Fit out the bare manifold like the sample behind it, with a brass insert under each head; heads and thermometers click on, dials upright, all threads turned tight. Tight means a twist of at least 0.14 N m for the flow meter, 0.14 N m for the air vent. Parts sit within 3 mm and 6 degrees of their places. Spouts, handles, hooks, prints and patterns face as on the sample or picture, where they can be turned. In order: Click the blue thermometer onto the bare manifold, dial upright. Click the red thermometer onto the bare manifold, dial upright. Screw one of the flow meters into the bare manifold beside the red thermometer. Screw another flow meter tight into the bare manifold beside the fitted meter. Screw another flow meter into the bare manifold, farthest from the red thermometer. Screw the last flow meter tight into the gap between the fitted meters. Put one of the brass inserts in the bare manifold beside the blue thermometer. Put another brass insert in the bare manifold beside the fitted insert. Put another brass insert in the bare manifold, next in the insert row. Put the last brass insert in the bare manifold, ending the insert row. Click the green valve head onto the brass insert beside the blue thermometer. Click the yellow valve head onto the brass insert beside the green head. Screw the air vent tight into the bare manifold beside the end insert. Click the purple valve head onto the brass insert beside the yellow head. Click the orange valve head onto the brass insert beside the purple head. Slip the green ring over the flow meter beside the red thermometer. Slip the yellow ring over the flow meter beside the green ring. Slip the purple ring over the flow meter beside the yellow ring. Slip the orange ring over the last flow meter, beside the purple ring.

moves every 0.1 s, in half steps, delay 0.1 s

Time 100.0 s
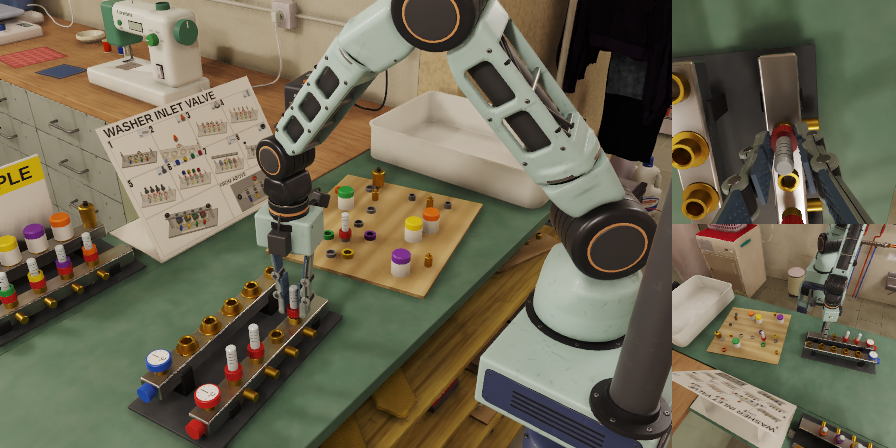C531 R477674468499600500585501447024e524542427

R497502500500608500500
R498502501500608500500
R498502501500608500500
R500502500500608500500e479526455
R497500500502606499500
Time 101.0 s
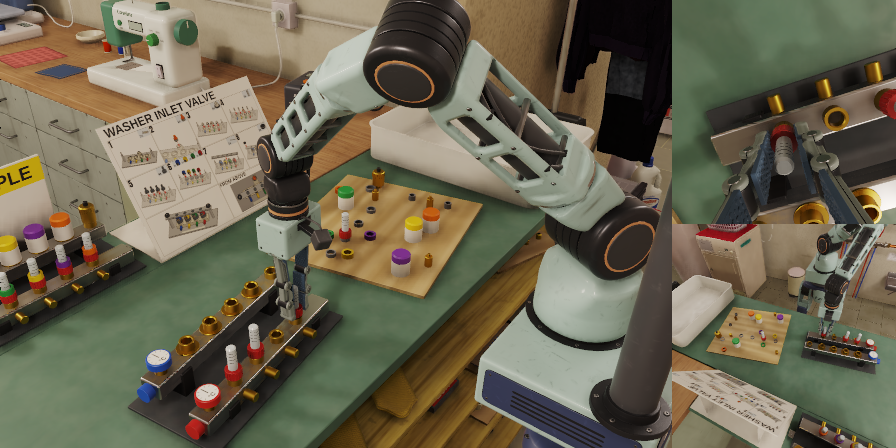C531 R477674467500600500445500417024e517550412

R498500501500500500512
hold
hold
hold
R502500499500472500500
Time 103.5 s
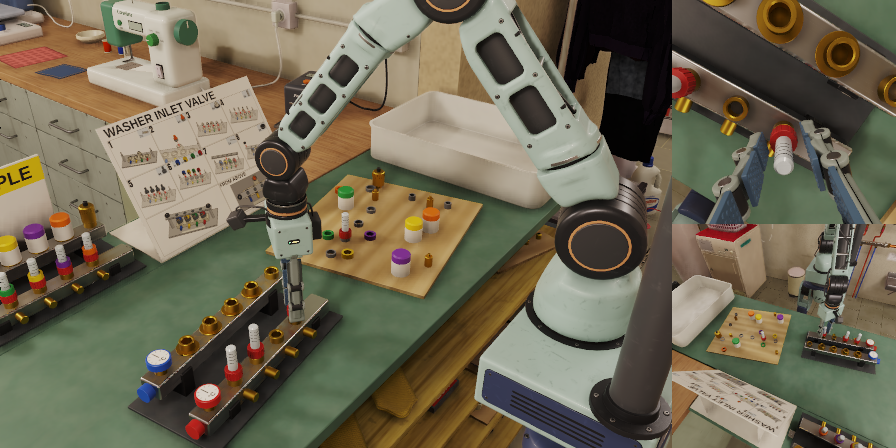C531 R477674468500600501465499594037e532539446

R500500500497384500500
R500500500499386498500
R500500500500384500500
R500500500498384501500
R500500500498384501500
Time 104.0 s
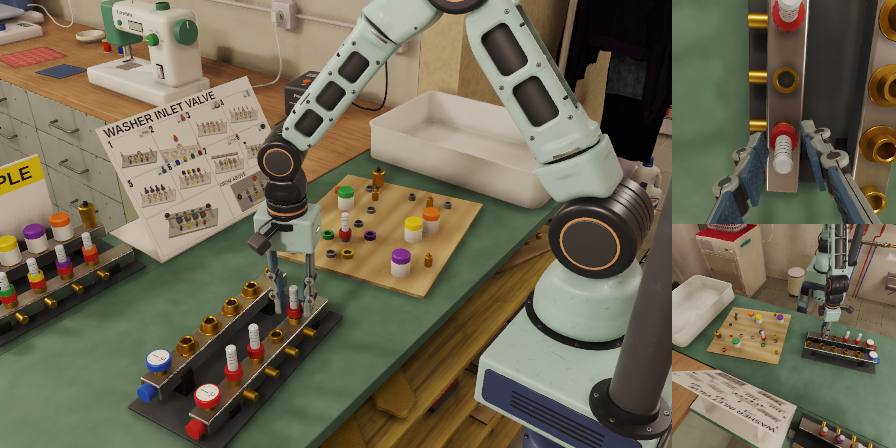C531 R477673467500600500400500500037e536540458

R498500501500386500500
R500500500499384498500
R500500500499410498500
R500500500498458501500
R500500497498488501500
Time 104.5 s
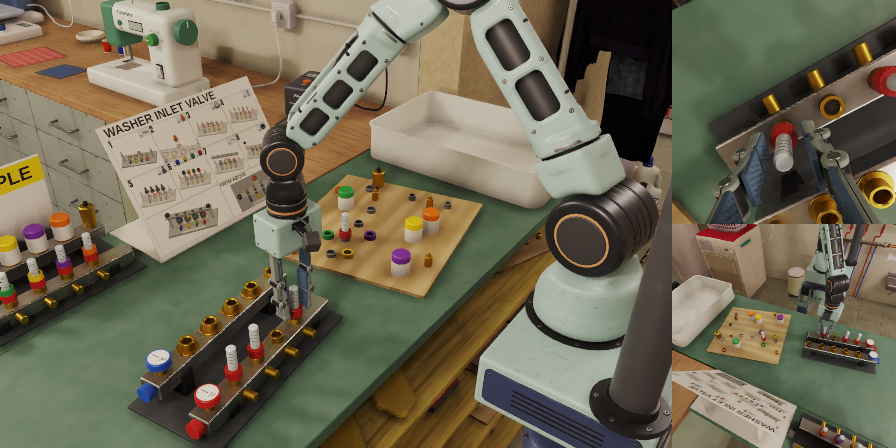C531 R477673468500600500432501427037e539542465

hold
hold
R500502503500502500464
hold
R500500500
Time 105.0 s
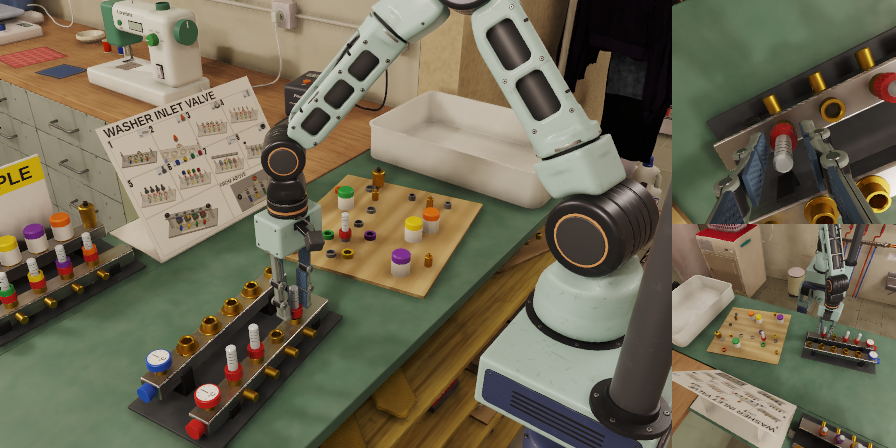C531 R477674468500600500433500426033e539542466

hold
hold
hold
R502500499500526500500
R502500499502572499500
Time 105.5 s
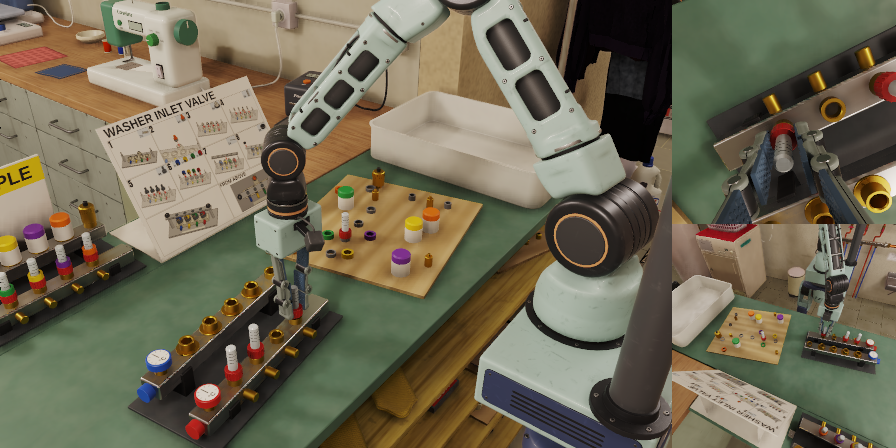C531 R477674468500600500431500427024e539542466

R502500499502606499500e483488459
R500500497502616499500
R500500497502616499500
R499500498502616499500
R499500498502616499500
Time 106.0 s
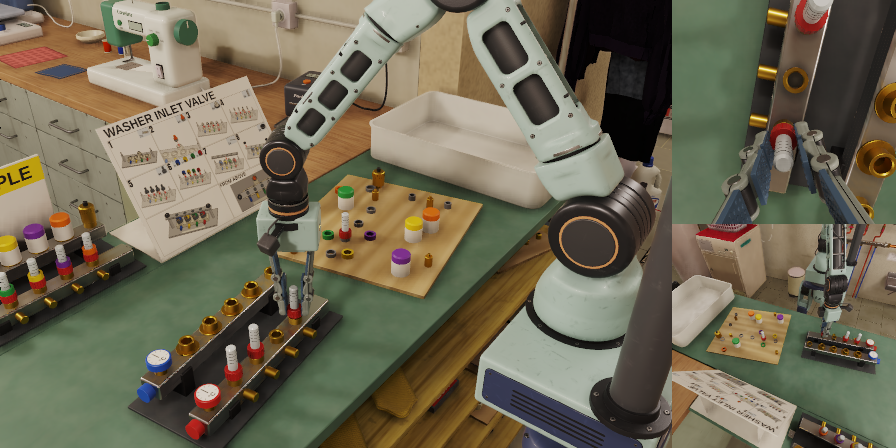C531 R477674468500600500402500517024e536540457

R499500498502616499500
R499500498502616499500
R499500498502616499500
R497500500502618499500
R497500500502618499500
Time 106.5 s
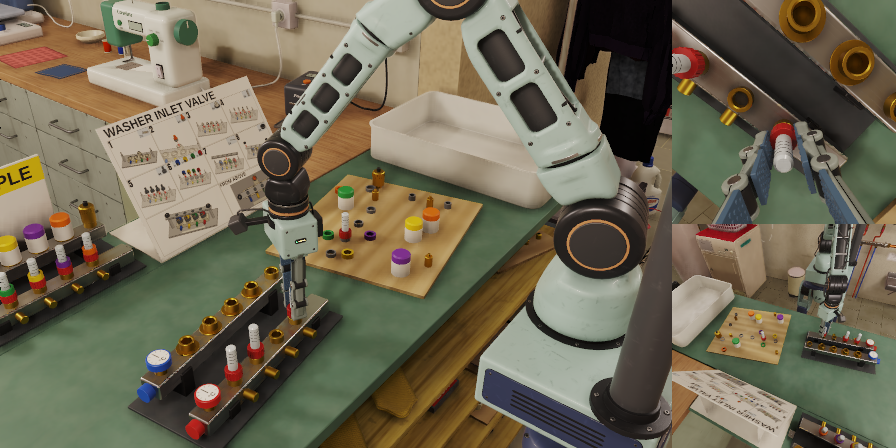C531 R477674468500600500470500596024e533539448

R497500500500614500500
R497500500501618502500
R497500500503616500500
R498500501502614499500
R498500501502616499500e485508458
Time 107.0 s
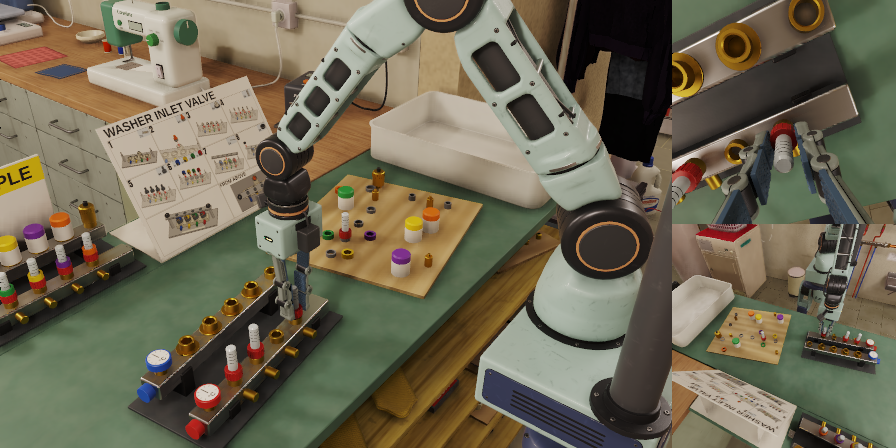C531 R477674467500600500572500570024e529539440

R498500501503616500500
R498500501503614497500
R498500501503616497500
R500500503502616499500
R500500503502618499500
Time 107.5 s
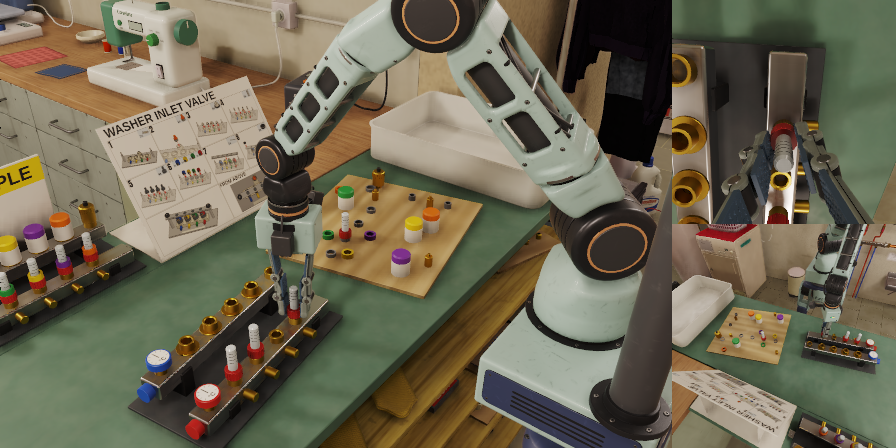C531 R477674467500600500595500469024e525541430

R500500503502616499500
R501500502502614499500
R501500502502616499500
R501500502500618497500
R501500502500616497500
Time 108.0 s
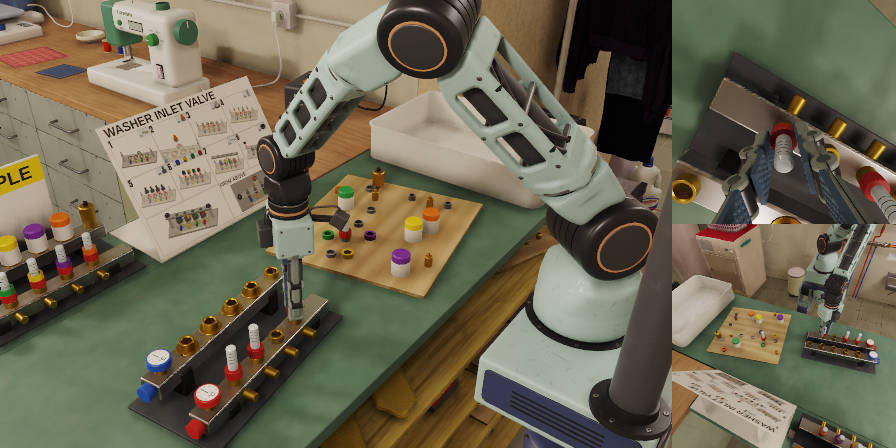C531 R476674467499600500516500401024e521545420

R501500502502616499500e477528451
R500500500502590499500
R500500500502544499500
hold
hold
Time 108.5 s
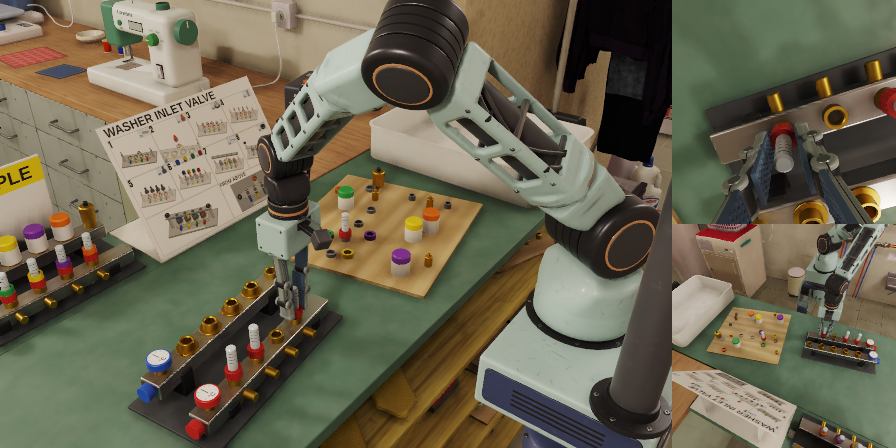C531 R476674467500600500445500417024e517550411

R500498500502500499512
hold
hold
hold
R500502500500492500500
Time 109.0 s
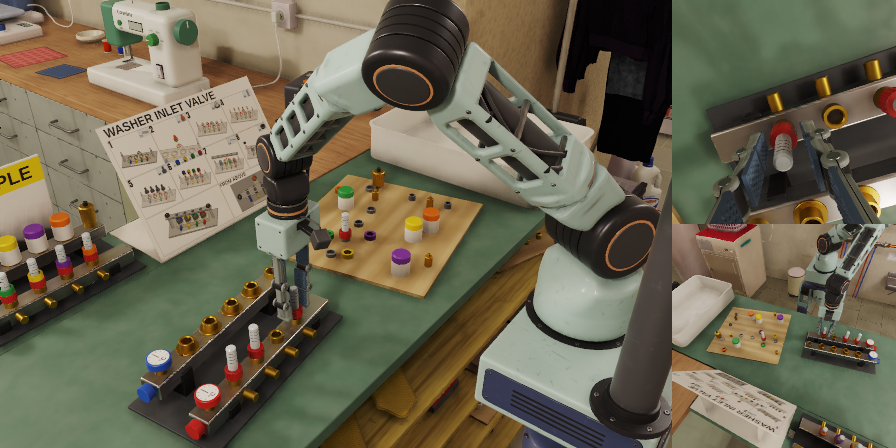C531 R476674467500600501445500417037e517550411

R500502500499452498500
R501502502499408498500
R500500500498388501500
R502500499498384501500
R500498500500384500500
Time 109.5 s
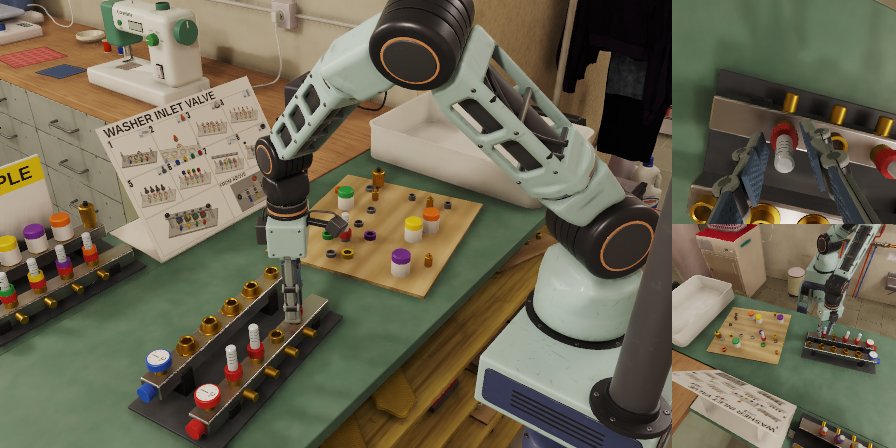C531 R476674467500600500510500400037e519547417

R500498500500384500500
R500500500497382500500
R500500500497384500500
R498500501500384500500
R500500500500384500500
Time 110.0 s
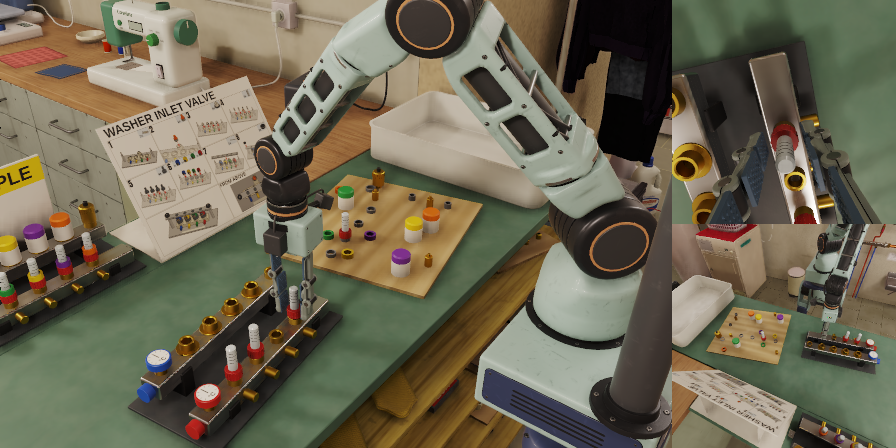C531 R476674468500600500593500463037e524542428

R502500499497384500500
R500500500497386500500
R500500500498384501500
R500500500498386501500e512496526
R500500500500384500500
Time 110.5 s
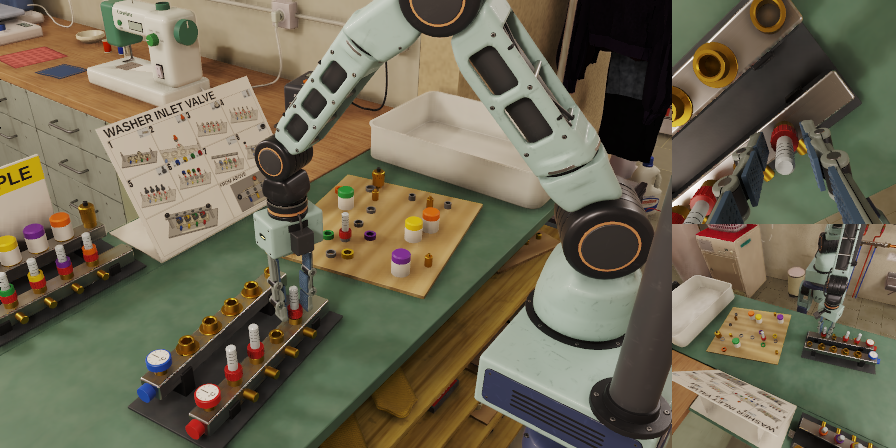C531 R477674468500600500575500566037e528540437

R500500500500384500500
R500500500499382498500
R500500500499384498500
R500500500498384501500
R500500500498384501500
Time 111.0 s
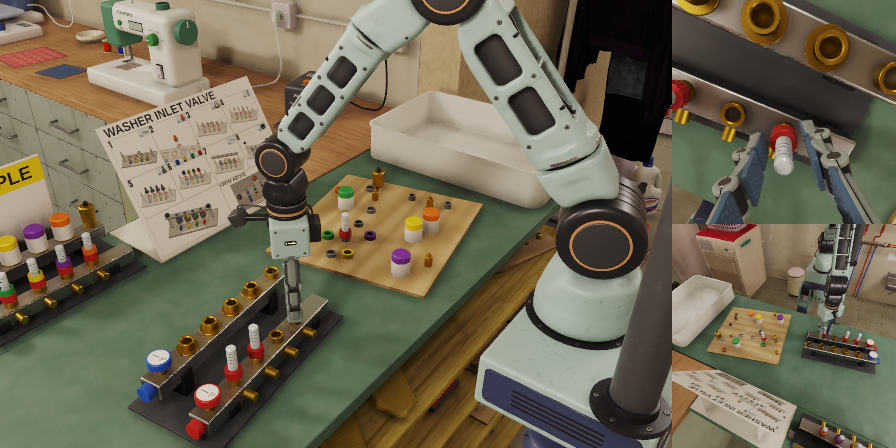C531 R476674468500600500476500597037e531539445

R500500500500384500500
R500500500499384498500
R500500500499384498500
R500500500498386501500
R502500499498384501500
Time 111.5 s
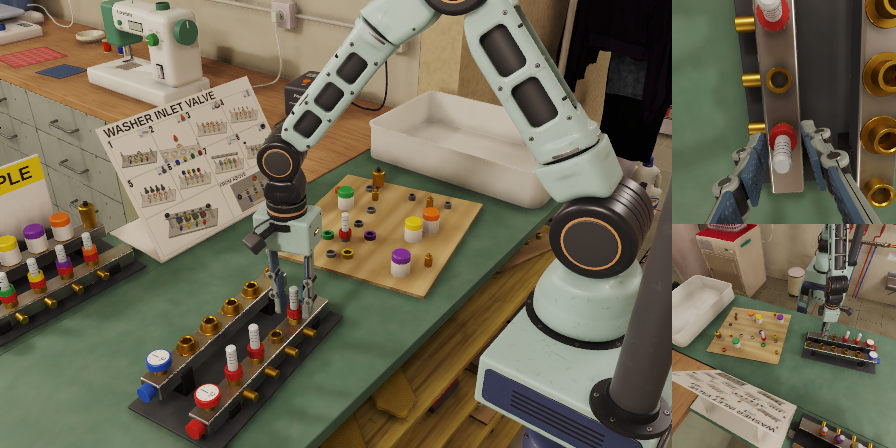C531 R476674468500600500403500522037e535540455

R500500500500386500500
R500500500500384500500
R500500500497392500500e511508531
R500500500499432498500
R500500500500476500500
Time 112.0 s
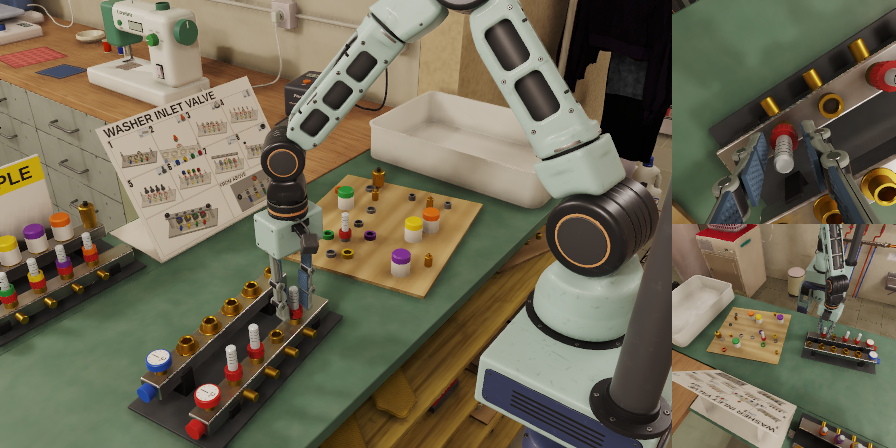C531 R477674468500600500430500429037e539542464

hold
R500500500
R498500501500502500463
hold
hold
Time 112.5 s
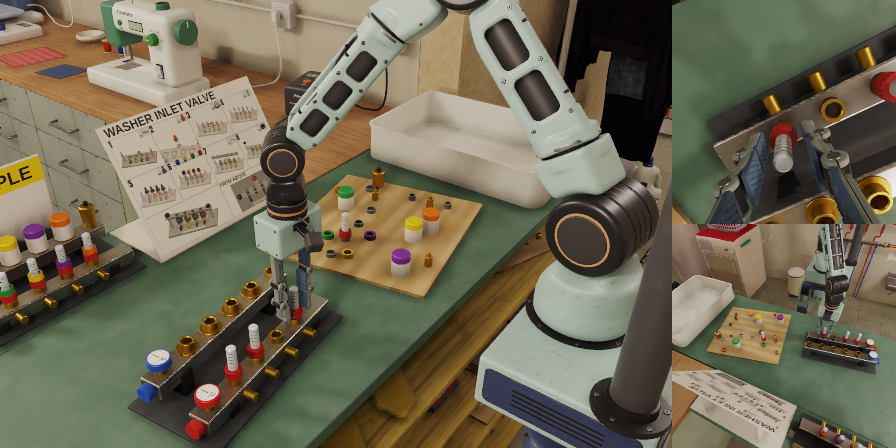C531 R477674468500600500433500426034e539542465

hold
hold
hold
R502500499500508500500
R502500499500548500500
